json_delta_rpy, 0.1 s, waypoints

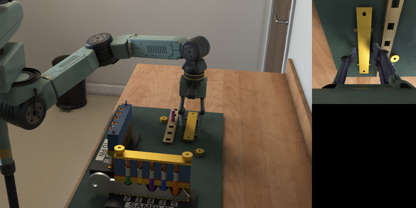R 748 94 45, 0 0 -100, -99 16 0, 44. Base. Camera 616 -1220 744, 1 90 -44, 100 0 2

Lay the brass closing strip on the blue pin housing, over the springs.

{"arm": {"position": {"x": 0.0, "y": 0.0, "z": -7.3}, "rotation": {"roll": 0.1, "pitch": -0.4, "yaw": 0.9}}, "base": {"forward": 0.4, "left": -0.3, "turn_left": 0.0}}
